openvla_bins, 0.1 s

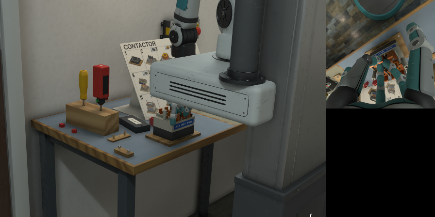R 66 11 1459, 2 94 33, -76 -20 61, 3, tips 0 -7 146, 89 -29 145, 7 9 145, -6 9 145, -88 -29 145. Base. Camera 548, 4 -95 -30

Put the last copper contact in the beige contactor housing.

128 128 128 128 128 128 0 128 124 130 128 128 128 131 131 130 125 131 130 128 128 128 128 128 128
